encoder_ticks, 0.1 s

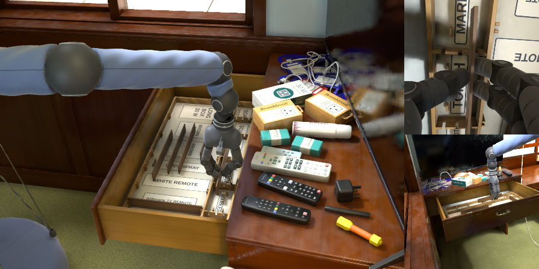R joints 100 25 -124 71 -66 22 -25, 917 -239 747, -9 3 -100, -95 30 9, 1, tips 0 -13 176, 15 10 178, -15 10 178. Torso joints 594. Base. Camera 808 -1457 1823, 4 79 -61, 99 -10 -7
3186,2329,635,2855,1292,2303,1760,1,0,-13,176,15,10,178,-15,10,178,594,0,0,2048

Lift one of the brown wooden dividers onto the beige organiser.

3186,2329,635,2855,1292,2303,1760,6,0,-16,175,15,14,177,-15,14,177,594,0,0,2048
